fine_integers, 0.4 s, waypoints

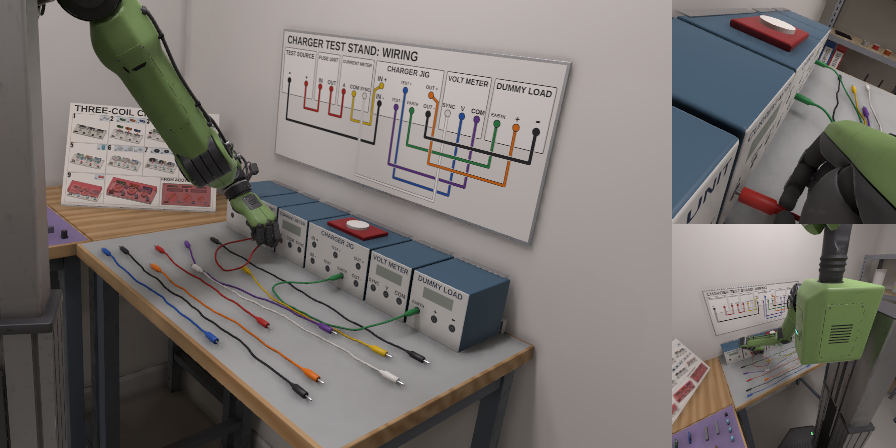R 325 -532 33, 7 -23 -97, -89 -45 4, 0, tips 18 36 106, 19 53 108, 7 43 66, -10 40 59. Base. Camera -974 -258 536, 90 -30 -31, -29 -95 11
32499,-53172,3261,25355,-15418,2682,0,1769,3633,10574,1938,5263,10774,670,4332,6630,-983,4032,5855,0,0,0

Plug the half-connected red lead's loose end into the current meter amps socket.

33542,-54487,3364,24839,-16103,2927,0,1873,4263,10349,2036,4725,10477,671,4433,6339,-987,4208,5583,-2,0,2
